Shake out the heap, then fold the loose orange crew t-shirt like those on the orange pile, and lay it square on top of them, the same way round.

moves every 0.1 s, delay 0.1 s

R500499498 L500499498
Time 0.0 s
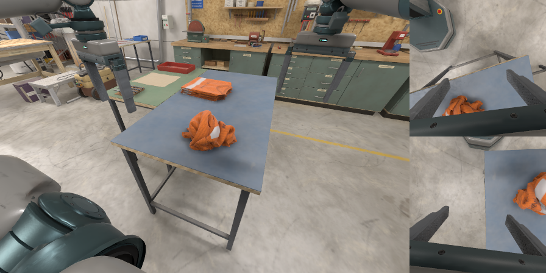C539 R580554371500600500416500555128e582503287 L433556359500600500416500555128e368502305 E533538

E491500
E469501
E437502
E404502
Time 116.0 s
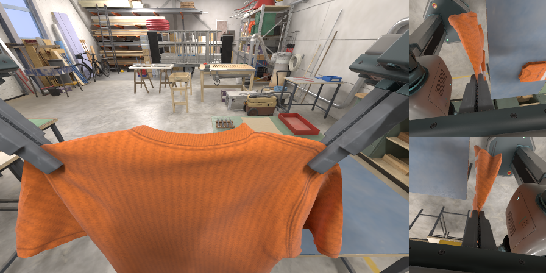C532 R539538292450587500501500400003e646522283 L447538292550587500500500600003e346526271 E500531

R501522498e500523501 L500522498e500523500
R500520498e499522501 L500520499e500523500
R500521499e499523501 L500521499e501524501
R500523499e499525501 L500523499e501525501
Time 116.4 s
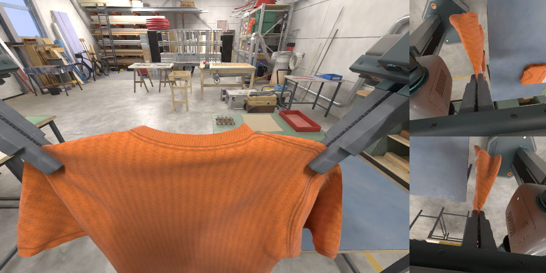C532 R539538292450587500501500400003e646522283 L447538292550587500500500600003e346526271 E500531

R500525499e500526501 L500525499e500526501
R501525499e500525501 L500525499e500526501
R501523498e500524500 L500523498e500524501
R501522498e500523500 L500522498e500524501
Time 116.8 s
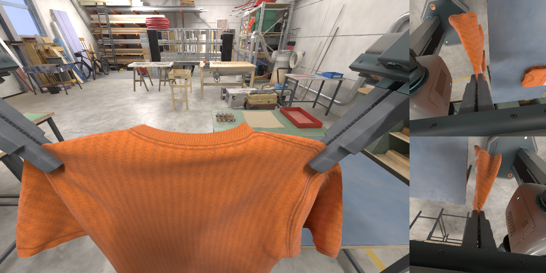C532 R539538292450587500501500400003e646522283 L447538292550587500500500600003e346526271 E500531

R500521498e499523501 L500521498e500523500
R500521499e499523501 L500521499e501523501
R500519499e498522501 L500519499e502522501
R500515499e498519501 L500515499e502519502
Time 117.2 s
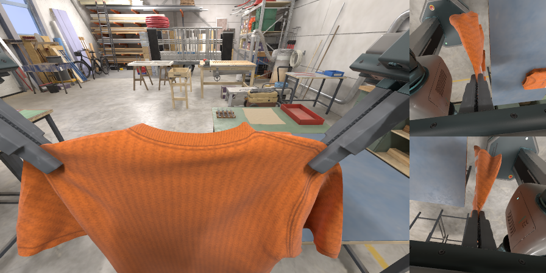C532 R539538292450587500501500400003e646522283 L447538292550587500500500600003e346526271 E500531

R501510499e498513501 L501510498e501513502
L501505498
hold
hold
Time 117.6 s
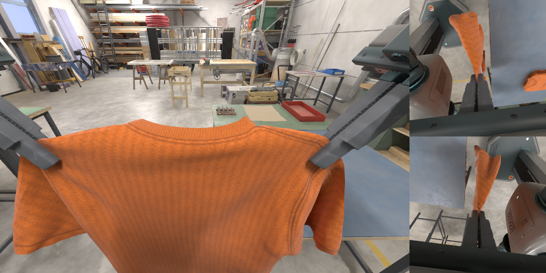C532 R539536292450586500501500400003e646520283 L447536291550587500500500600003e346524271 E500531

hold
R500500499
hold
L500499499
hold
E500511
E500532
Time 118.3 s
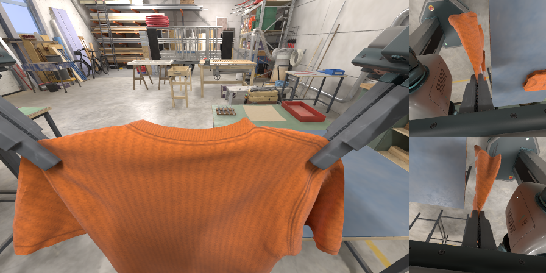C532 R539536292450587500501500400003e646520283 L447536292550587500500500600003e346524271 E500532

E500553
E500557
E500541
hold
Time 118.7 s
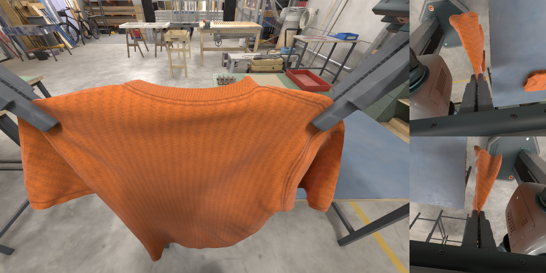C544 R539532294450587500501500400003e646515285 L447531294550587500500500600003e346519273 E500544

hold
hold
hold
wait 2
R500517505500500499500 L500517505
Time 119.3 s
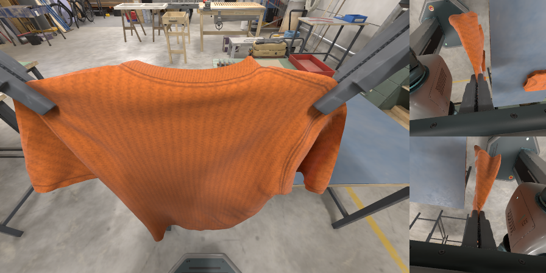C546 R539531294450587500501500400003e646515285 L447531294550587500500500600003e346519274 E500546

R501536511 L499535512500500501500
R501549517500500498500 L499549518500500502500
R501551518500501498500 L499551519501500502500
R501551518500501498500e504523504 L500551518501500502500
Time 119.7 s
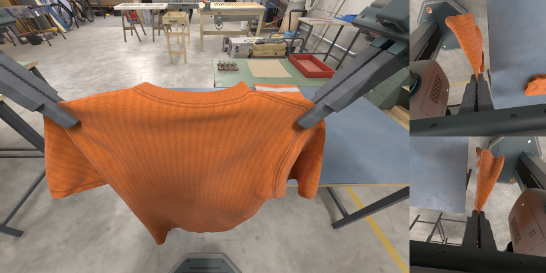C546 R539546300452588499501499400003e648522287 L447546300549587499500501600003e344526274 E500546

R501550516e505523503 L499551517501500502500e496521499
R501549515501500498500e504523504 L499550516501500502500e496518500
R501549515e503523504 L499549515501500502500
R501548515 L499548515501500502500
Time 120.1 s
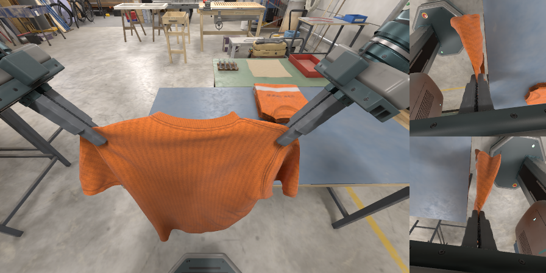C546 R539564306454589499500499400003e649530289 L447564306547588500500500600003e343533275 E500546

R501548515501500499500 L499548515
R501547514500500498500 L499547515501500502500
R501548514 L499547515
R501548514 L500547514501500502500
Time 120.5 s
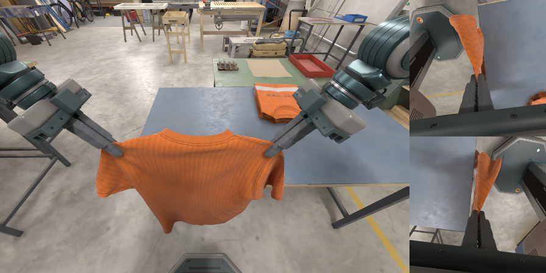C546 R539581312455589499501499400003e650539290 L447581312545589500500500600003e342540276 E500546

R501547516501501499500 L500547516e502514507
R501541522501501498500e497518508 L500542522500500502500
R501535530 L499536530
R501532536501500498500 L499531536
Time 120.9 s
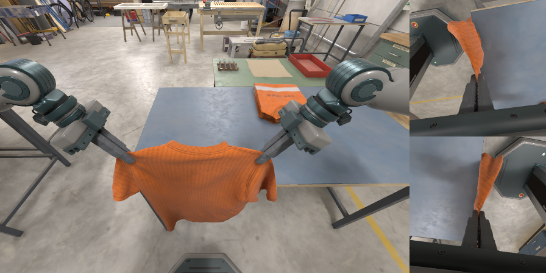C546 R539597320456590499500499400003e649547293 L447597320544590499501500600003e343544280 E500546

R501530537 L499530538501499502500
R501522536 L499522537
R501515535 L500514535
R500509534 L500508534
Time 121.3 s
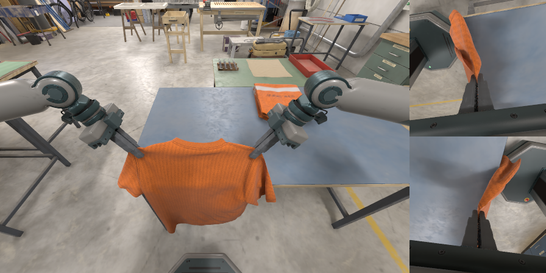C546 R540606332457591499500499400003e645552297 L447606333542591500500500600003e347548287 E500546

R500507534e488502515 L500507534
R500507534 L499508534
R500507534 L499508534
R500508534 L500507534
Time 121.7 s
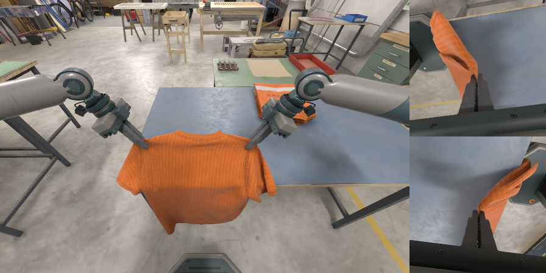C546 R540609345458591499500499400003e642553302 L447609345542591500500500600003e351550293 E500546

R500507534 L500507534e513502519
R501506534 L500506534e515501520
R500505534 L500505534e515501519
R500505534 L500504533e516504520
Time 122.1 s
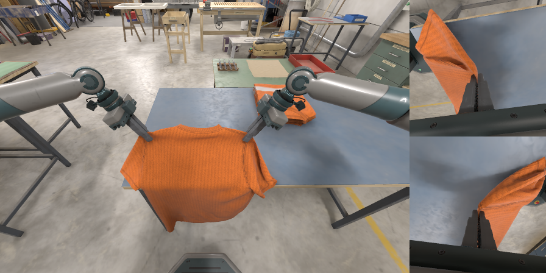C546 R540613357457591499500499400003e637555307 L447613358542591500500500600003e356551300 E500546

R500504534 L500503534e516504519
R501503534 L500502534e517503520
R500503534 L500503534e517503520
R500503534 L500504534e519503521
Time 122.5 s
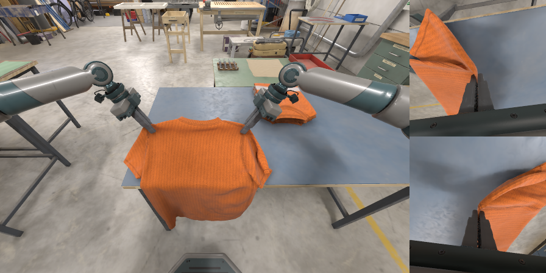C546 R540614370457590499500499400003e631556313 L447613370542591500500500600003e362552306 E500546

R500503534 L500504534e520503520
R500504534 L500504534e521503520
R501504534 L499503534e521503519
R500504534 L499503533e522503519
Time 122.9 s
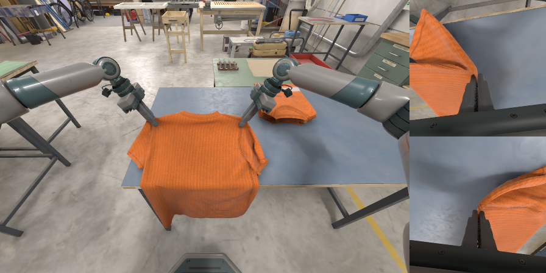C546 R540615382457590499500499400003e624557318 L447615383543591500500500600003e369552313 E500546

R500503532 L500503531
R500502522 L500501522
hold
hold
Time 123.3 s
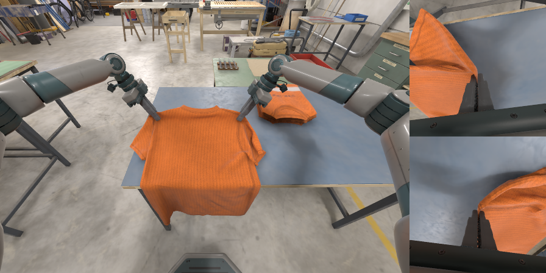C546 R540617391458591499500499400003e619557322 L447616391542591500500500600003e374553317 E500546

hold
hold
hold
hold
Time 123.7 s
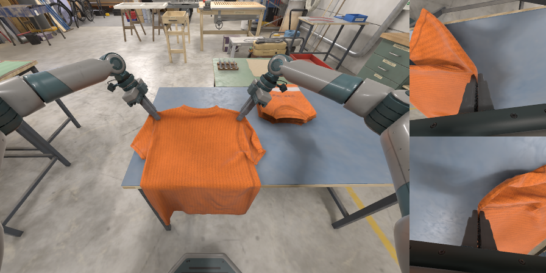C546 R540616391458591500500500400003e619557322 L447616391542591501500500600003e374553318 E500546

R501499500 L501500500
hold
hold
L500499500
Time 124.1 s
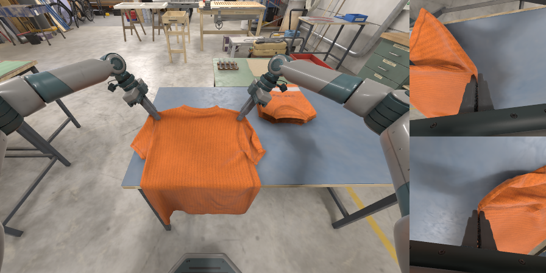C546 R540616391458591500500500400003e619557322 L447616392542591501500500600003e374553318 E500546

hold
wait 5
B502500500
B509500500
R500499500 B518500500
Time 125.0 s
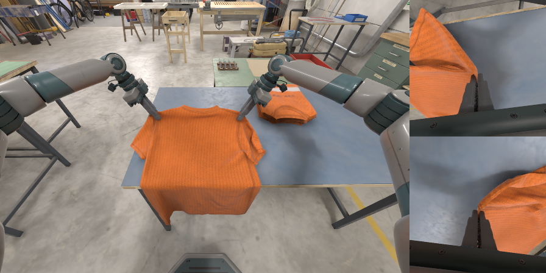C546 R540616392458591500500500400003e619557323 L447615392542591501500499600003e374553319 E500546

B527500500
B535500500
B542500500
B546500499
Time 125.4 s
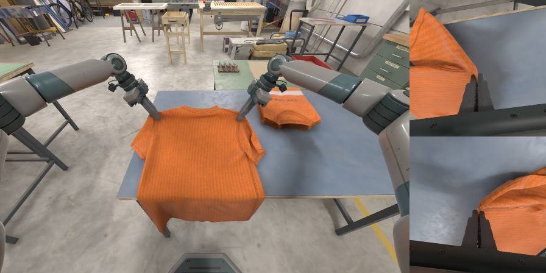C546 R540617392458591500500500400003e618557323 L447616392542591501500500600003e375553319 E500546

B548500499
B549500500
B548500500
B544500499
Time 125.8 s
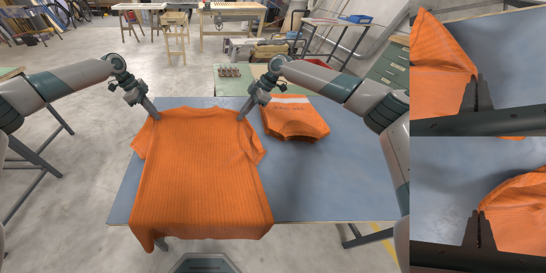C546 R540616391458591500500500400003e618557322 L447616392542591500500500600003e375553318 E500546

B538500499
B532500500
B524500500
B515500500
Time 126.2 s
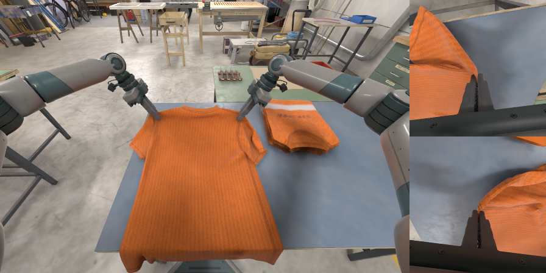C546 R540616391458591500500500400003e619557321 L447616391542591500500500600003e374553317 E500546

hold
hold
B500500500
hold
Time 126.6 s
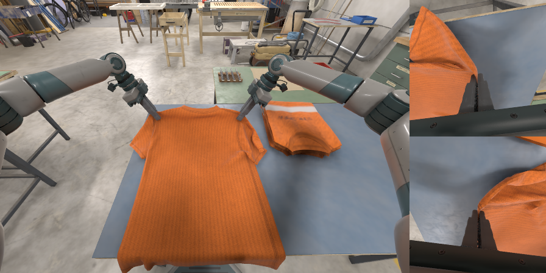C546 R540616391458591500500500400003e619557322 L447615392542591501500499600003e374553318 E500546

hold
hold
E500501
E500512
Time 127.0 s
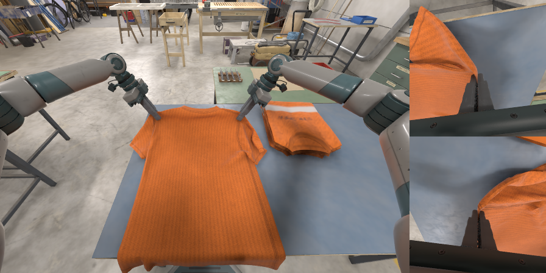C546 R540616391458591500500500400003e618557322 L447616392542591500500500600003e374553318 E500546

E500532
E500547
E500544
hold
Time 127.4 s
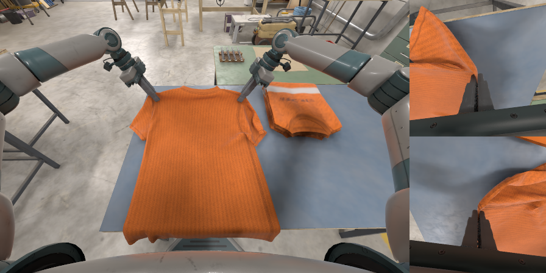C555 R540613394458591500500500400003e619554324 L447613394542591501500500600003e375550320 E500555

hold
hold
hold
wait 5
R500503508 L500503508
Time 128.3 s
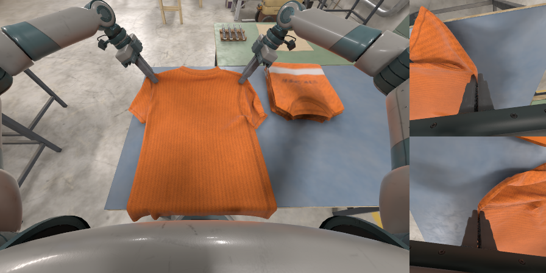C557 R540612394458591500500500400003e619553325 L447612395542591501500500600003e375549321 E500557

R500507518 L500507518
R500511526 L500511525
R500511529 L500512527
R500510528 L501511526
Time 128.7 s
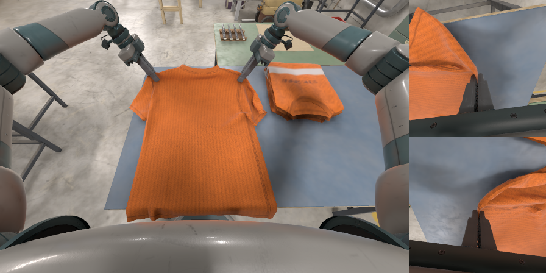C558 R540616402457590499500499400003e612555329 L447616402543591500500500600003e381552325 E500557

R499510527 L500510526
R499510527 L500511525
R500511527 L500512526
R500511528501500499500 L500511527
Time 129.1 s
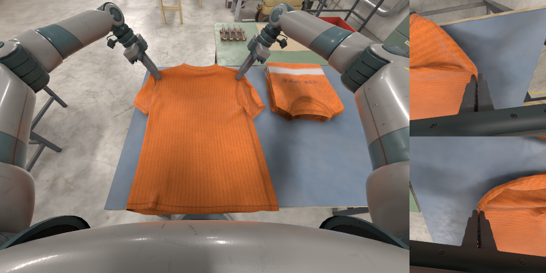C558 R540620412457590499500499400003e601558334 L447620412543590500500500600003e391555331 E500557

R500510526 L500510525
R500506517 L500506516
hold
hold
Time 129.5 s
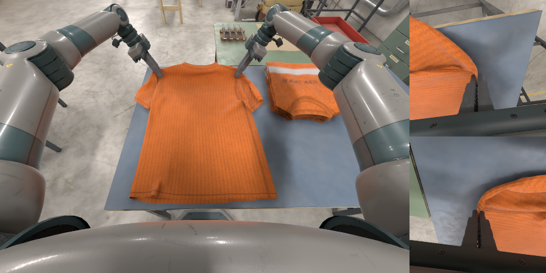C558 R540623419458591499501500400003e591558337 L447623419542591500500500600003e400556335 E500557

R500498498501500500500
hold
hold
hold
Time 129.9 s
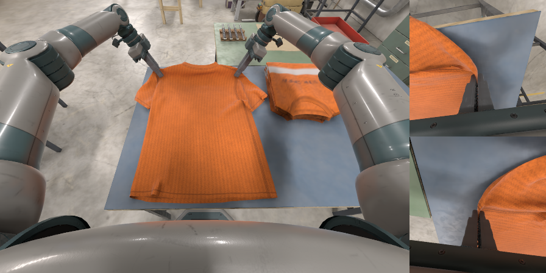C558 R540623420458591500501500400003e592559337 L447623419542591501500499600003e400556335 E500557

L501499498
R500498497
hold
hold
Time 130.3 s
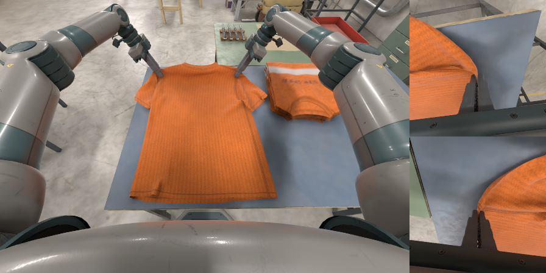C558 R540623419458591500501500400003e592559337 L447623419542591501500500600003e400556335 E500557

hold
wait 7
R501502500 L500502499
R502505501 L499505500
R502508502 L499508501
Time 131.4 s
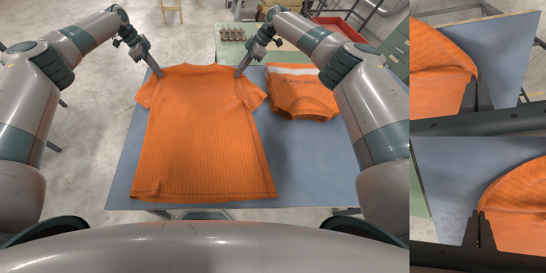C558 R540624420458591500501500400003e591559337 L447624419542591501500500600003e401557335 E500557

R502508502500500500512 L499508502500500500512
R501505501 L499505501
L500501500
hold
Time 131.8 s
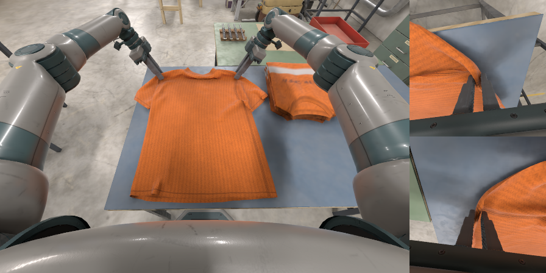C558 R540626421458591500500500400015e589560337 L446626420542591500500500600015e403558336 E500557

R500499498500500500515 L501498498500500500515
L500499499
R500499499500500500515 L500499499500500500515
L500499499
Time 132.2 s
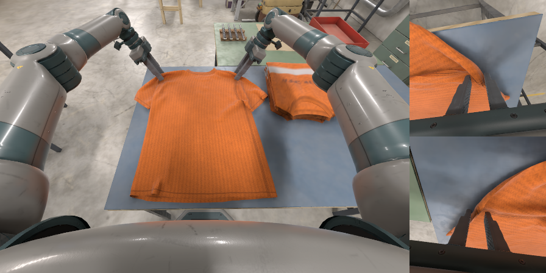C558 R540626421458591500500500400045e589560338 L446626421542591500500500600045e403558336 E500557

R501497499 L500497499
R505489499501500499500 L496489499500500501500
R510480499501500498500 L491480499500500502500e505486502
R513474499500500497500 L487474499500500503500
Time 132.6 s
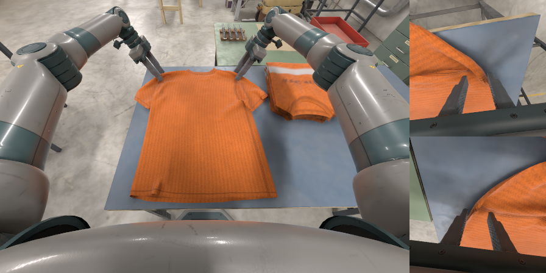C558 R542623421459591500500500400045e590558337 L445623421542591500500500600045e403556336 E500557

R514472499500500497500e495481503 L486472499500500503500
R513472500500500497500e493481503 L486472499500500503500
R514472499500500497500e496481501 L486472498500500503500
R516471491500500496500 L485471491500500504500
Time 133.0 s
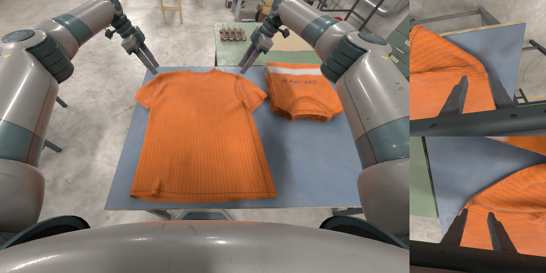C558 R546614422462593500501500400045e591552338 L440614421538592500500500600045e402550336 E500557

R519469483500500495500 L483470483500500506500
R520468477500500493500 L482468477500500507500
R520468475500500493500 L481467475500500507500
R519468475500500493500 L481468475500500507500
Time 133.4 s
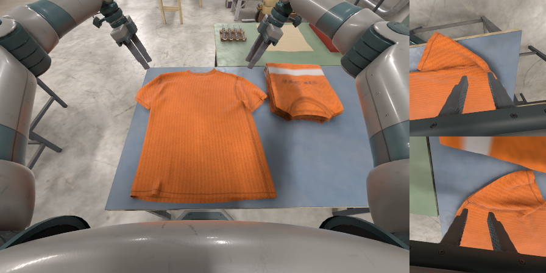C558 R553604416469595500500501400045e601546334 L434604415531595501500500600045e392543332 E500557

R520469476500500493500e520479490 L481469475500500507500
R520469476499500493500e517478490 L481469476500500507500e484479489
R519470477499500494500e514480491 L482470477499500506500
R513478483 L488478484499500504500
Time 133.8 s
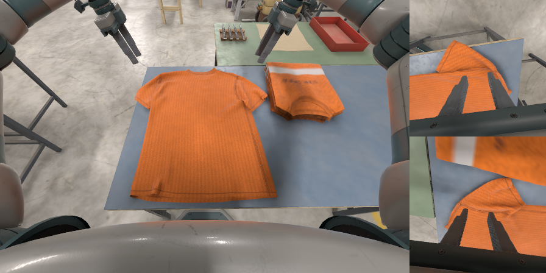C558 R560592408477597501500501400045e610537329 L427592407523597501499499600045e383534326 E500557

R506489491500500498500 L494489491
hold
R500500500
hold
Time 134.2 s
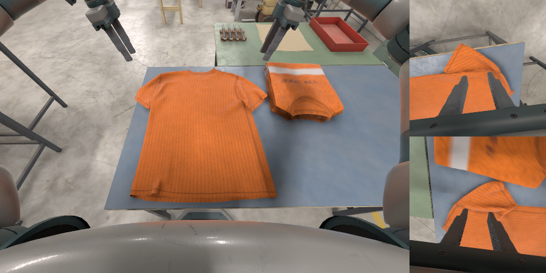C558 R562590406479598501500501400045e612535328 L425590405521598500499500600045e382533325 E500557

hold
hold
L501498498
R500499498 L501497498
hold
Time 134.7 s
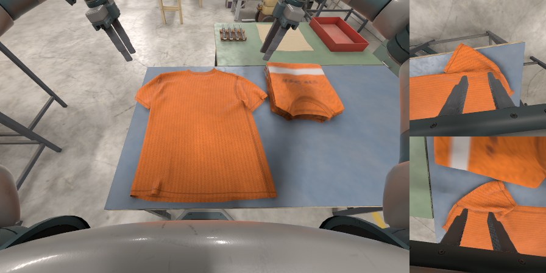C558 R562590406479598500500501400045e611535328 L425590405521598500499500600045e382532325 E500557

L500498498
hold
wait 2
R500497499 L500498499
R500493499e495495503 L500493499e504496503
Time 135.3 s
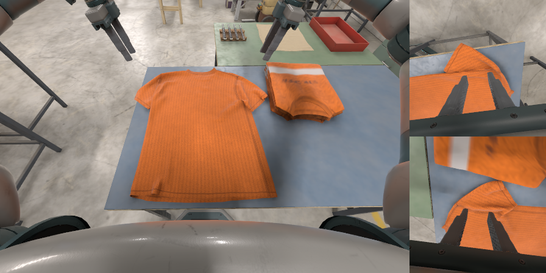C558 R562590406479598500500500400045e612535328 L425589405521598500499500600045e382532325 E500557

R500487499e495488503 L500486499e504489503
R500480499e495481503 L501479498e504481503
R501474498e495477503 L501474498e504477503
R501468498e494473503 L500468498e505473503
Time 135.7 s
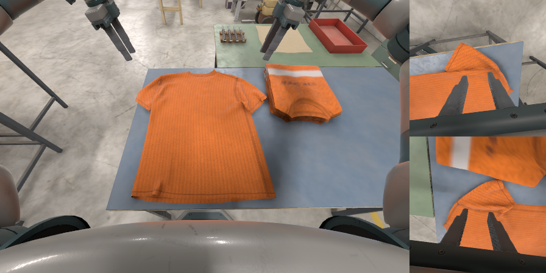C558 R562589406479598500500500400045e612534328 L425589405521598500499500600045e382531324 E500557

R500470498e494476503 L500471499e505476503
R500473499e494478503 L500473499e505479503
R500477499e495480503 L500477499e505481504
R500478499e495479503 L500478499e504480503
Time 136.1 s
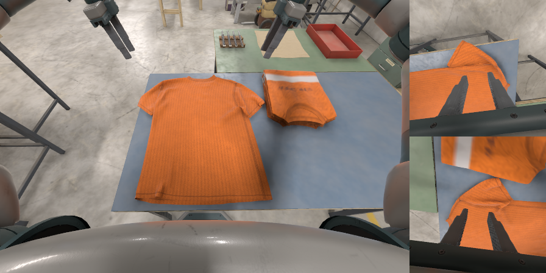C557 R562587406479598500500500400045e611533328 L425587405521598500499500600045e382530325 E500557

R500478498e495480503 L500478499e504480503
R500477498e495480503 L500478498e504480503
R500479499e495481503 L500479498e504481503
R500479499e495481503 L500479498e504481503
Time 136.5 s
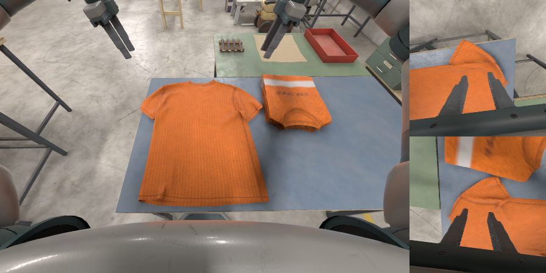C558 R562587406479598500500500400045e611533328 L425587405521598500499500600045e382530324 E500557

R500479499e495481503 L501479499e504482503
R500478498e495480503 L501478499e504480503
R500477498e495479503 L500477499e504479503
R501476498e495478503 L500475498e504478503
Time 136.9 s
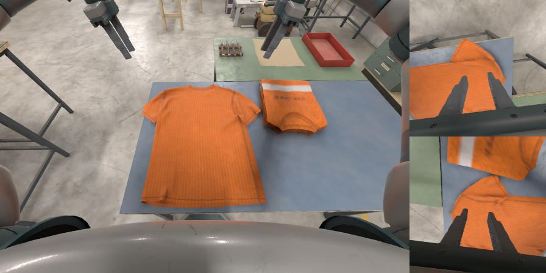C558 R562588406479598500500500400045e611533328 L425588405521598500499500600045e382530324 E500557

R501477499e495479503 L500477498e504479503
R500476499e495479503 L500477498e504479503
R500477499e495479503 L500477499e504479504
R500480498e496479503 L500480499e504479503
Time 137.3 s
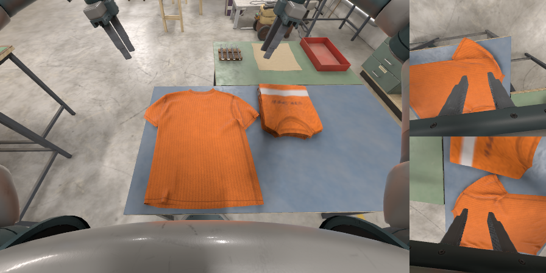C558 R562588406479598500500500400045e611533328 L425588405521598500499500600045e382530324 E500557

R500486498e496485503 L501486499e504485503
L501493498
hold
L500498499
